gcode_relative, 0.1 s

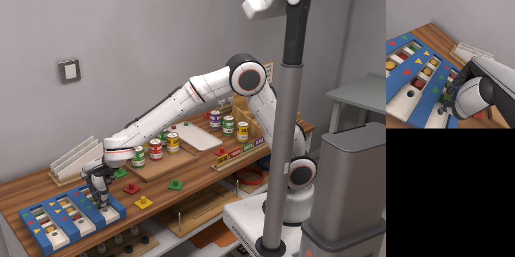R 351 575 56, 4 1 -100, 96 29 4, 7, tips 21 44 177, 22 83 179, 9 62 99, -14 58 88, -30 57 79. Base. Camera -713 709 820, 82 -38 -44, -42 -91 0

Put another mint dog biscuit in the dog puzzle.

G91 G1 X0.0 Y0.0 Z0.0 A0.0 B0.0 C0.0 S0.0
